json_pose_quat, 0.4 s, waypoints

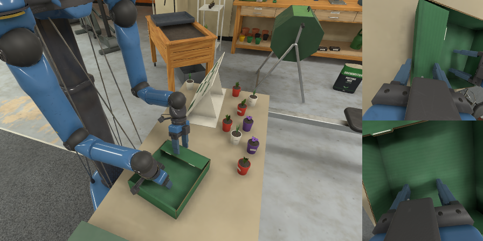R 451 -105 819, 1 34 -94, 100 -2 0, 70. L 450 53 874, 23 -28 -93, -8 -96 26, 58. Base. Camera 792 -465 1573, -41 64 -65, 85 52 -3
{"right": {"position": [0.451, -0.105, 0.819], "rotation": [0.120, -0.705, -0.688, -0.124], "gripper": 0.070}, "left": {"position": [0.450, 0.053, 0.874], "rotation": [0.137, 0.983, -0.027, 0.119], "gripper": 0.058}, "base": [0.000, 0.000, 0.000]}

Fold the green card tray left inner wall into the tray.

{"right": {"position": [0.452, -0.105, 0.808], "rotation": [0.120, -0.707, -0.686, -0.124]}, "left": {"position": [0.451, 0.049, 0.855], "rotation": [0.062, 0.993, -0.020, 0.093]}}
